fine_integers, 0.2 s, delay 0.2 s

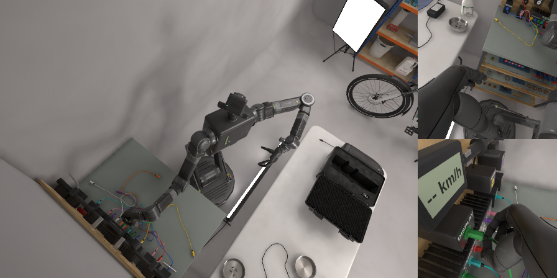R 166 -799 154, 19 -53 -83, -94 -34 0, 0, tips 17 42 108, 20 51 109, 6 44 74, -10 40 66, -21 39 60. L 236 134 258, -63 -41 -66, -71 65 27, 96, tips 15 12 123, 21 -106 124, 4 -106 125, -13 -107 122, -28 -104 102. Base. Camera 539 -696 1720, -35 35 -87, 53 84 13
16598,-79903,15422,22288,-15608,6834,0,1679,4159,10826,1975,5121,10852,585,4393,7419,-980,4025,6619,-2115,3936,5960,23559,13400,25777,10442,-20459,1128,9600,1503,1199,12308,2110,-10567,12423,398,-10621,12530,-1255,-10690,12154,-2815,-10438,10221,0,0,0

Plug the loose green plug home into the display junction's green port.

16996,-80581,15809,22299,-15606,6828,0,1954,5404,9923,2230,3961,10062,584,4395,7121,-980,4025,6319,-2115,3936,5660,23494,13509,25778,10446,-20455,1116,9600,1502,1199,12308,2109,-10566,12424,398,-10619,12530,-1255,-10692,12154,-2815,-10437,10222,-7,13,-5
